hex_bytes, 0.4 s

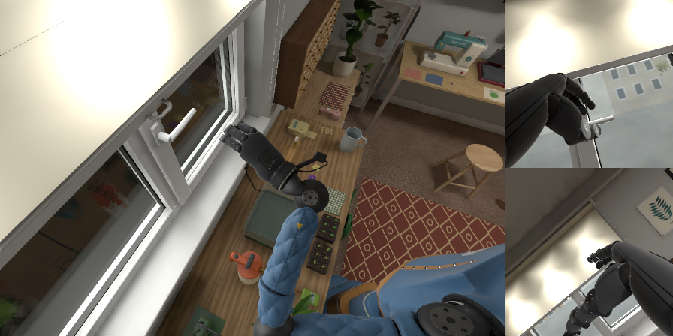R 575 215 430, -89 0 -46, -44 -31 84, 96, tips 17 -13 122, 29 106 124, 6 107 125, -18 107 121. L -21 445 380, -53 48 70, 57 81 -13, 28, tips 17 -24 124, 25 -69 125, 6 -69 125, -15 -69 121. Camera 2075, 2 84 55, 100 -2 0

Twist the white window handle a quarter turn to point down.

8047F97FB7FF80080000080080080080080080080080080080080080084C7F8B4FA5A59194EB4C800800800800800800800800800800800800
